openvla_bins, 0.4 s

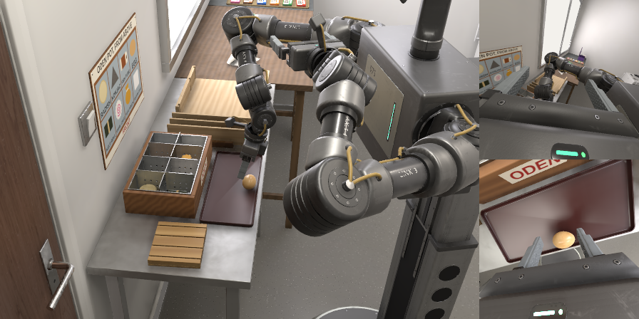R 13 25 1655, -25 76 60, 19 -57 80, 66. L 133 -264 1178, -25 -51 82, 97 -12 22, 110. Base. Camera 1068, 1 -81 -58

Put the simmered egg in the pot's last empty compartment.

139 132 132 128 142 137 154 128 128 128 128 128 128 255 128 128 128
